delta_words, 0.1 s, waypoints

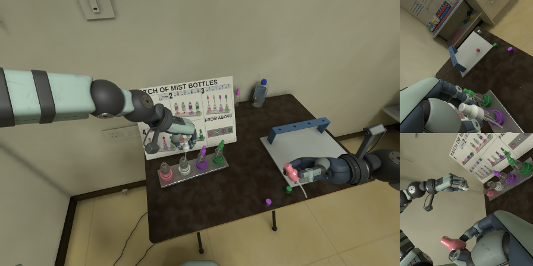R 192 320 177, -82 -32 -47, -55 64 53, 7, tips 14 27 105, 14 55 105, 5 37 53, -8 36 47. L -43 421 326, -1 100 0, -91 0 -40, 13, tips 12 -26 104, 20 -53 106, 5 -49 105, -8 -36 47. Base. Head 0 48. Camera 660, 0 74 67, 100 0 0

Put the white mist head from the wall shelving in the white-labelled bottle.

R down 1 close 7t501515495i502485495m500500500r500499501 L left 18 down 19 away 51 ccw 6 close 13t503483494i499513495m500504498r500501501 B500500500 E498499
